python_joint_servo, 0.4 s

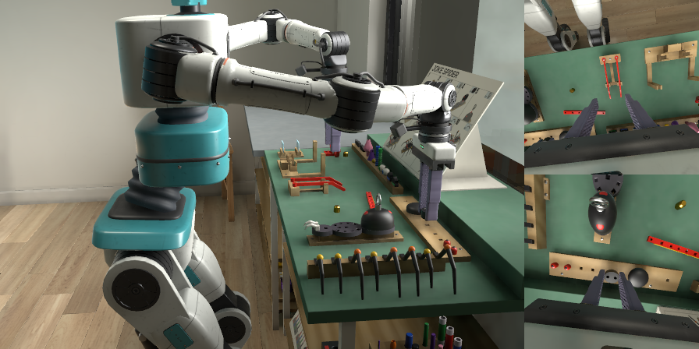R joints 79 10 -86 56 -100 85 -136, 578 -79 45, 0 0 -100, -2 100 0, 33. L joints 101 47 -102 115 -85 84 -113, 410 192 138, 0 0 -100, -2 100 0, 64. Torso joints 327. Base. Camera 161 -1146 497, 4 95 -31, 100 -5 -2
right.servo_j([1.373, 0.182, -1.501, 0.969, -1.751, 1.486, -2.369])
right.gripper.move(0.033)
left.servo_j([1.756, 0.828, -1.776, 2.000, -1.486, 1.459, -1.968])
left.gripper.move(0.064)
torso.move(0.327)
base.move(0.000, 0.000, 0.000)

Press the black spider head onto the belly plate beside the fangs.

right.servo_j([1.426, 0.300, -1.478, 1.360, -1.717, 1.589, -2.104])
right.gripper.move(0.023)
base.move(0.000, 0.000, 0.001)
